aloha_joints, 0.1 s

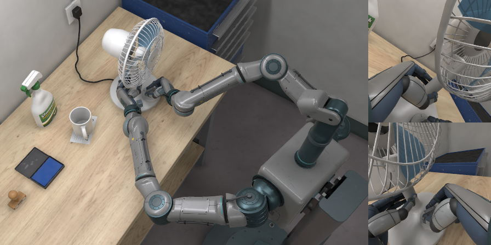R joints 112 2 55 80 32 74 -31, 692 77 59, 63 44 -64, 58 -81 1, 0, tips 15 32 121, 17 58 121, 7 33 70, -8 29 64, -17 31 57. L joints 69 46 102 79 -60 1 41, 746 101 94, 36 -92 -12, -93 -37 -1, 27, tips 16 -30 122, 21 -72 123, 4 -72 123, -11 -72 119, -28 -66 108. Torso joints 766. Camera -88 747 1517, 34 -39 -85, -70 -72 5
[1.197, 0.795, 1.785, 1.371, -1.042, 0.024, 0.710, 0.29, 0.016, -0.030, 0.122, 0.021, -0.072, 0.123, 0.004, -0.072, 0.123, -0.011, -0.072, 0.119, -0.028, -0.066, 0.108, 1.949, 0.028, 0.954, 1.396, 0.564, 1.292, -0.537, 0.00, 0.015, 0.032, 0.121, 0.017, 0.058, 0.121, 0.007, 0.033, 0.070, -0.008, 0.029, 0.064, -0.017, 0.031, 0.057, 0.766]

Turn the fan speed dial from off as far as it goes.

[1.206, 0.797, 1.766, 1.372, -1.037, 0.028, 0.712, 0.14, 0.015, -0.034, 0.120, 0.021, -0.069, 0.123, 0.004, -0.071, 0.122, -0.011, -0.072, 0.119, -0.027, -0.066, 0.108, 1.948, 0.028, 0.953, 1.394, 0.568, 1.298, -0.534, 0.00, 0.017, 0.036, 0.120, 0.018, 0.054, 0.120, 0.007, 0.032, 0.071, -0.008, 0.029, 0.063, -0.017, 0.031, 0.057, 0.766]
